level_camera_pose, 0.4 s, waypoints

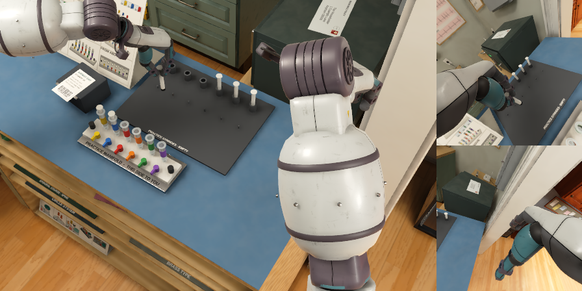R 201 697 546, 0 100 0, 76 0 65, 119, tips 21 -14 152, 30 130 154, 6 130 155. L -181 976 940, 0 100 0, -84 0 -55, 0, tips 22 -49 153, 34 -66 154, 9 -71 155. Base. Camera 1189, -1 82 57, 100 2 0
R550674386500600500576500565119t500500500i500500500m500500500 L455744485500600500416500445000t500500500i500500500m500500500 B500500500

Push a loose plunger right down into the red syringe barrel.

L429748457500600499421500439000t500492498i499503499m500505498
